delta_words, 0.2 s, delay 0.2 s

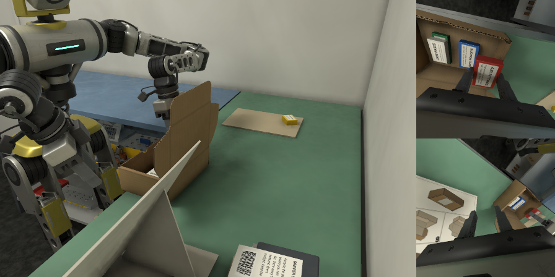R -231 337 533, 32 89 32, -39 -18 90, 40. L -88 407 869, 22 97 -11, 46 -1 89, 49. Base. Camera 511, 0 44 90, 100 0 0

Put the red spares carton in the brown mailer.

R right 0 tipaway 0 L left 22 down 1 near 49 tipaway 0 close 8 B500500500
